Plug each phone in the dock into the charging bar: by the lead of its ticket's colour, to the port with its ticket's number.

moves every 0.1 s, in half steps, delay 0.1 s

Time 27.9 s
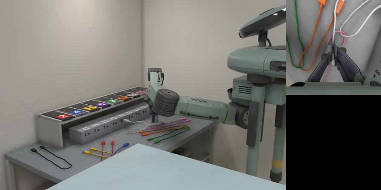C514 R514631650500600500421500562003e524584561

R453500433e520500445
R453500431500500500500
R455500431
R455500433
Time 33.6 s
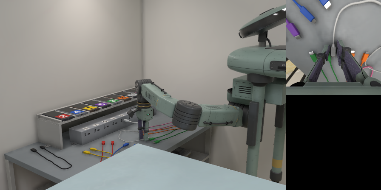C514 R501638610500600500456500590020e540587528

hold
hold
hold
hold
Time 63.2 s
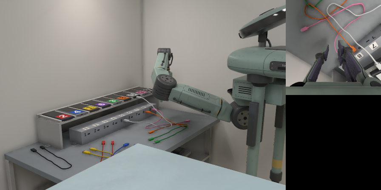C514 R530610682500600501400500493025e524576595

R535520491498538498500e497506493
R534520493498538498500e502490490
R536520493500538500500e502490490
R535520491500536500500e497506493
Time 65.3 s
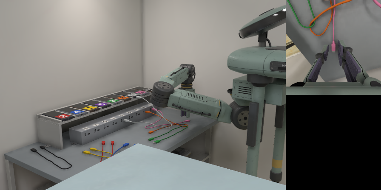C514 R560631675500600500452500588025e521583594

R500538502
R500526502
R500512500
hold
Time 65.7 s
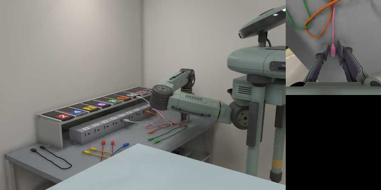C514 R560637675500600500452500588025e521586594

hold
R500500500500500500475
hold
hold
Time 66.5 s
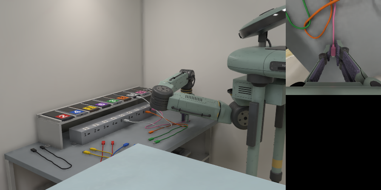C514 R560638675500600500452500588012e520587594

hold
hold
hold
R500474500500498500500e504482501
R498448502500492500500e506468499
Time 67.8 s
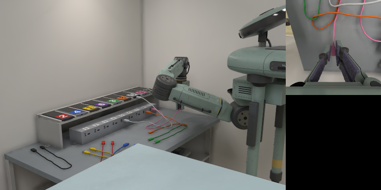C514 R551620680501600500415500553012e524574595

R467486520500462500500
R469486520500462502500e508480510
R469484520500462502500e510478510
R467484520502462500500e508484510
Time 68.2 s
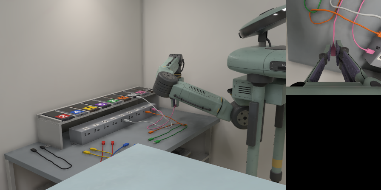C514 R544616685500600500404500526012e526571598

R467486520502464500500e508486510
R467486520500464500500
R469484520500464502500
R467484520500462502500
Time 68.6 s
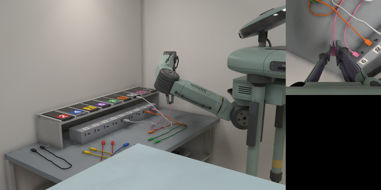C514 R538614688501600500400501502012e527569599

R467484522500462500500
R467486522502462500500e509486516
R467486520502462502500e511484517
R468484518500462502500e510488519
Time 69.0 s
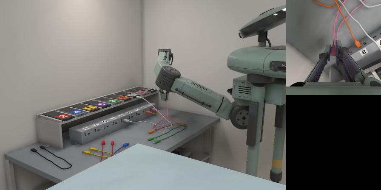C514 R530610693500600500404500473012e529566604

R467484520500462500500e510492521
R467486522500462500500e511492523
R469488520502464500500
R467486522502462502500
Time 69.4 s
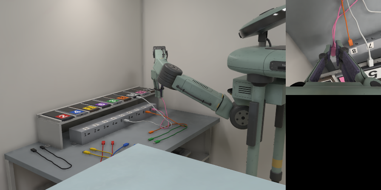C514 R523607697500600500416500446012e531564608

R465490521500462502500
R467494522500464500500
R466500523500470500500
R471506522500478502500
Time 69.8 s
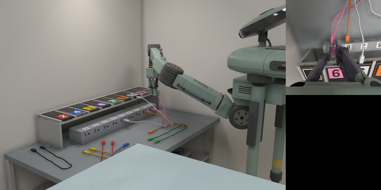C514 R515605703500600500435500424012e534565617

R483506515502486502500
R493502505
hold
hold
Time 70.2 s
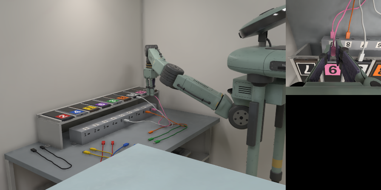C514 R512606705499600501440500420012e534566619

R495500505
R490500510
R487502512498498500500
R490502510e511500517
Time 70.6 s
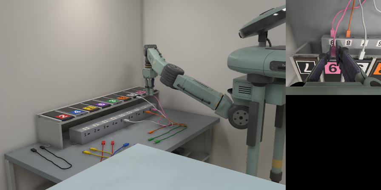C514 R511606706500600500440500420012e535567621

R490500508500500500500
R490500508
R488500510
R486500509
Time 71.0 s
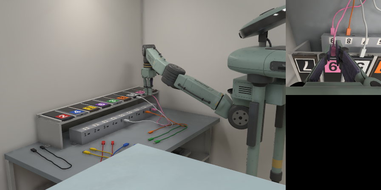C514 R509606707500600499441500420012e537567624

R488500508
R491500506
R498500502
R503500497
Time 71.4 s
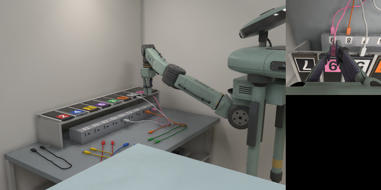C514 R509606708501600499441500420012e537568626

R505500497
R503500497
hold
hold
R500500500500500500510
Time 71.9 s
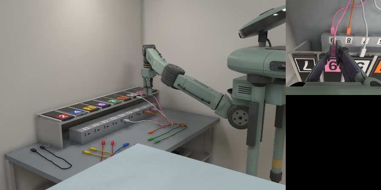C514 R509606707500600500440500420012e536567624

hold
hold
hold
hold
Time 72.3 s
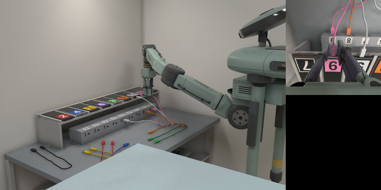C514 R509606707500600500440500420022e536567624

hold
R503478478500500500495
R500460453500502500500
R481464426e484472431
R462482412500504500500e479480418
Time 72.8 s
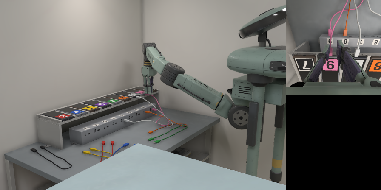C514 R509602702499600500440500420017e535565619

R449496405500506498500e477490415
R447502405e481496418
R445510402498504500500e482504421
R449518405498506500500e486508423
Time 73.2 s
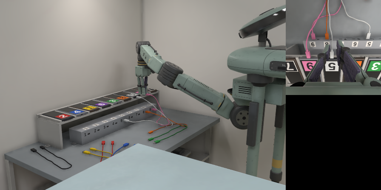C514 R498600680500600501437500422017e530562595

R448524407e490510424
R448526409500504500500e491512428
R450524409500504500500e494514431
R448524407498504500500e498516434
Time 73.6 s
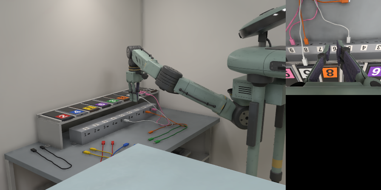C514 R486605659499600501434500424017e528565579

R448522407498506500500e500516441
R448524407e502516443
R450524409500504500500e503516447
R448522407500504500500e505516450
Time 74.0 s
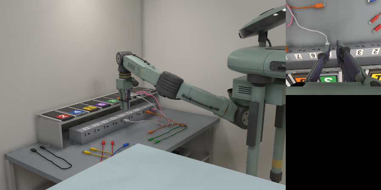C514 R477610641500600500432500426017e528567569

R447522405498504500500e505518456
R448522407498504500500e504518462
R450522409500506500500e504518464
R449522405e503518468
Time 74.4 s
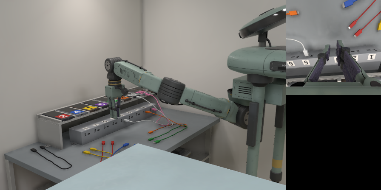C514 R464615618500600500429500429017e529572557

R450522409500504502500e501518476
R448524407498504502500e500520482
R447522405498504500500e498520489
R448520409500506500500e497520495
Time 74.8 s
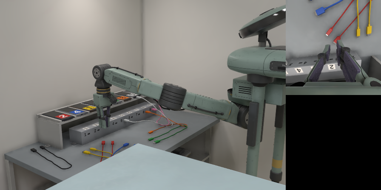C514 R454620600500600500427500431017e529576553

R450522409e493518503
R451522412498504502500
R457518425
R467514442500502502500
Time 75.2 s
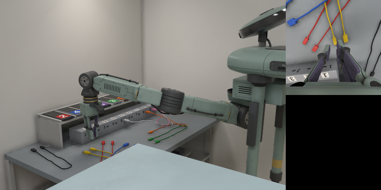C514 R443624580501600500425501434017e527580554

R482506472500502502500
R493502492
R500500502
hold
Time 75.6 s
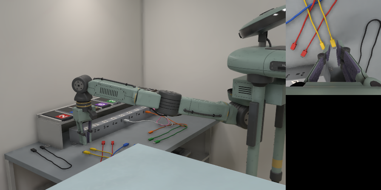C514 R438626572500600500424500435017e525582557

hold
hold
hold
R498500502
hold
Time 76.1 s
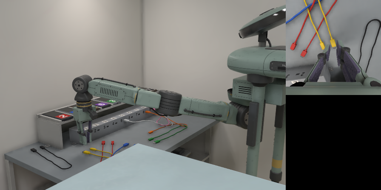C514 R438626572500600500424500435017e525582557

hold
hold
B502502500
B507509500
B515518500
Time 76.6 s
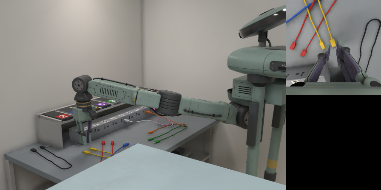C514 R438626572500600500424500435017e525582557

B521526500
R498504500 B525531500
B528535500
B528535500
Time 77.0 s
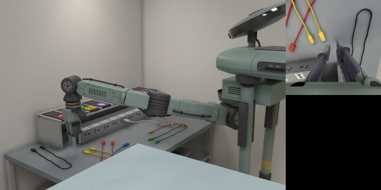C514 R425626570500600500424500435017e512582555

B526532500
B521526500
B514518500
B506508500
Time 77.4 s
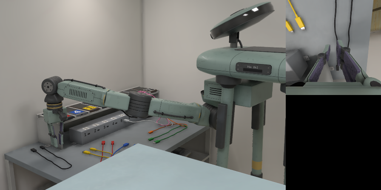C514 R405626568500600500424500435017e492582553

hold
hold
hold
hold
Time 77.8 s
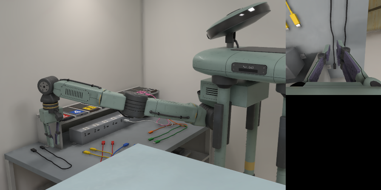C514 R404626568500600500424500435017e492582553

hold
hold
R500518502
R500536502
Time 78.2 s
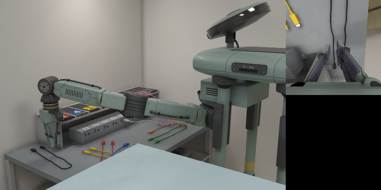C514 R404627568500600500424500435017e492583552

R500546500
R500542500
R500536500
R498526500
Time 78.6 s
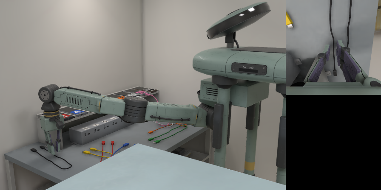C514 R404636568500600500424500435017e492588549

R500514500
hold
hold
R500498500500500500483
hold
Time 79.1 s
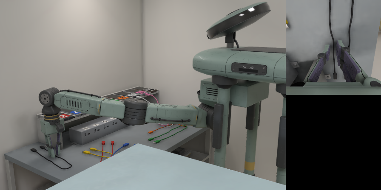C514 R404638568500600500424500435017e492589548

hold
hold
hold
hold
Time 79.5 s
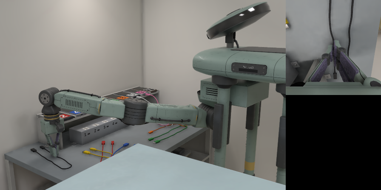C514 R404638568500600500424500435000e492588548

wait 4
R500502498
hold
hold
R502486500500500500520
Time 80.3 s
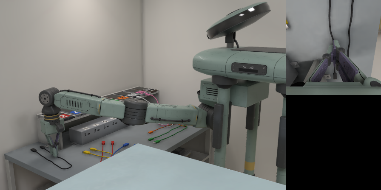C514 R404638568500600500424500435000e492589548

R502470500
R500462500
R500466500
R500478500
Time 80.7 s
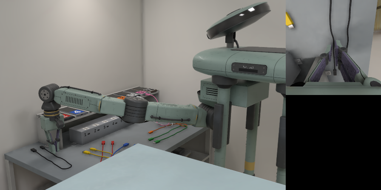C514 R405633567500600500424500435012e492586549

hold
hold
hold
hold
R500522502500500500494e501502494
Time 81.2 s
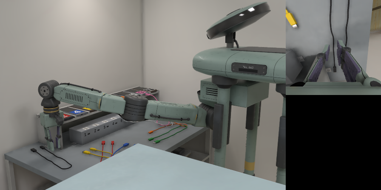C514 R404630567500600500424500435020e492585550

R500540502
R500542498
R500530498
R500516498
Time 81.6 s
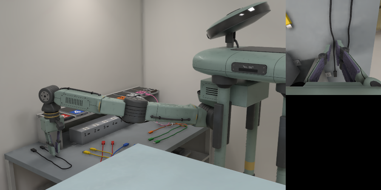C514 R404637568500600500424500435014e492587548

hold
hold
R500502502500500500493
R500502502500500500493
R500502502500500500493
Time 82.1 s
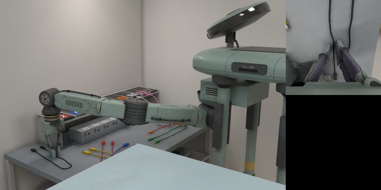C514 R405639567500600500424500435014e492588548

R500500500500500500489
hold
hold
hold
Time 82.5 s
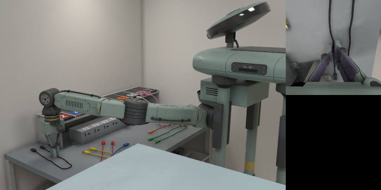C514 R405639568500600500424500435004e492588548

hold
hold
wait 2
R516498481
R535496462
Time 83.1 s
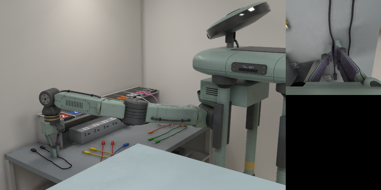C514 R405639568500600500424500435003e493588545

R548494449
R552498448e544488428
R553500446
R555500444
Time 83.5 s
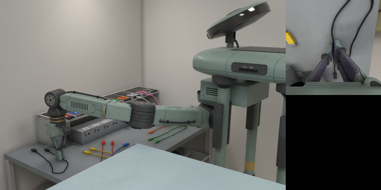C514 R415638557499600500424499435003e503586528

R554500446
R553500446e551494445
R542500456e541492460
R532500466500500498522
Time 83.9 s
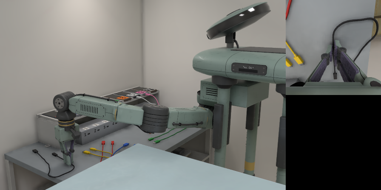C514 R425638546499600500424499435003e511586518

R518502483
hold
R500500500
hold
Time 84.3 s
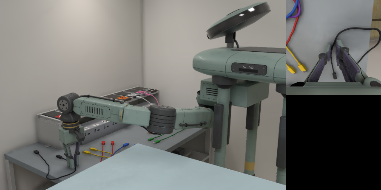C514 R430638542500600500424500435021e516586514

hold
R500496502
R494480507
R484466515500498500500
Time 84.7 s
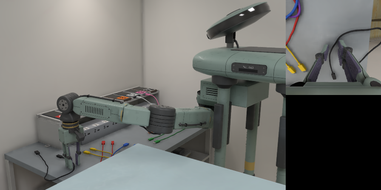C514 R430637542500600500424500435026e515585515

R466470536500496500500
R447484554500494500500e449490559
R440492563498494500500e442494571
R440492563498494502500e443496576
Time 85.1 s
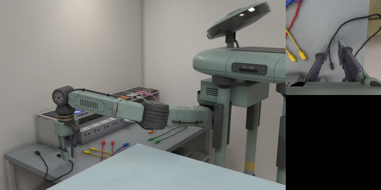C514 R421632551501600500426501432026e505583527

R450496553500496502500
R461496541500496502500
R478498524
hold
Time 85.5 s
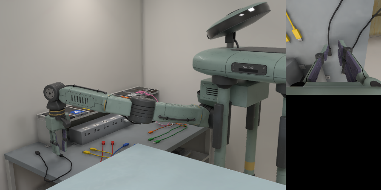C514 R412631561500600500428500430026e498583538

hold
R498500498
R498500500
hold
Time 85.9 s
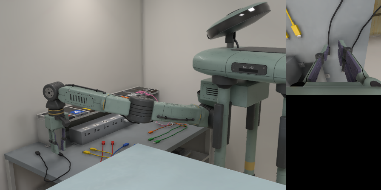C514 R411631562500600500429500430026e497583539

hold
hold
hold
hold
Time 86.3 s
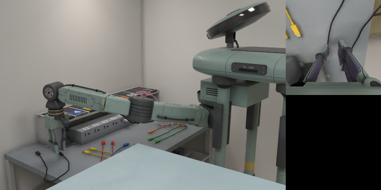C514 R411631562500600500429500430026e497583539

hold
hold
hold
hold
